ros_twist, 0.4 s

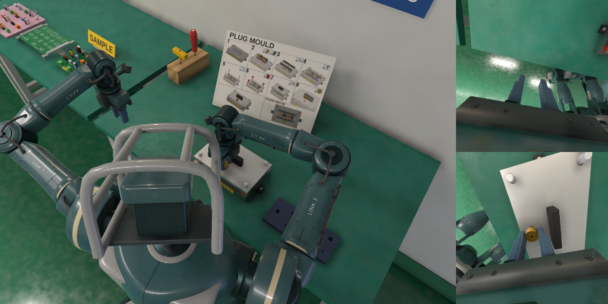R 400 35 93, -1 0 -100, 96 -29 -1, 25. L 382 396 184, 3 0 -100, -29 -96 -1, 30. Base. Camera -173 -188 944, 58 21 -79, 37 -93 2

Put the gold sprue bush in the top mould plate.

right_twist: {linear: {x: 0.000, y: 0.002, z: -0.012}, angular: {x: 0.00, y: 0.00, z: 0.00}}
right_gripper: {position: 0.000}
left_twist: {linear: {x: 0.000, y: 0.000, z: 0.000}, angular: {x: 0.00, y: 0.00, z: 0.00}}
left_gripper: {position: 0.030}
cmd_vel: {linear: {x: 0.000, y: 0.000}, angular: {z: 0.000}}
